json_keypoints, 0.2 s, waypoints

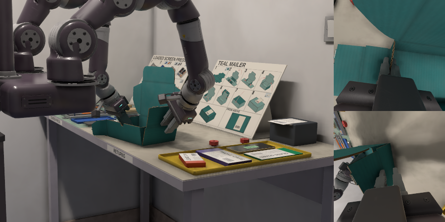R 435 -76 71, -4 70 -71, 4 -71 -70, 20. L 438 182 25, 55 -1 -83, 2 -100 3, 6. Base. Camera -415 -1303 352, 56 81 -15, 82 -57 1
{"right": {"points": [440.5, -160.8, 155.9, 434.3, -62.3, 84.8, 436.0, -90.6, 56.7]}, "left": {"points": [371.3, 183.9, 125.4, 437.9, 169.2, 25.8, 437.5, 195.4, 25.1]}, "base": [0.0, 0.0, 0.000]}

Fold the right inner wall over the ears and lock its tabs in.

{"right": {"points": [440.5, -142.7, 157.8, 433.4, -44.0, 87.0, 435.0, -72.3, 58.7]}, "left": {"points": [370.8, 183.9, 125.2, 437.8, 171.7, 25.9, 437.5, 192.0, 25.3]}, "base": [0.1, -0.1, 0.000]}
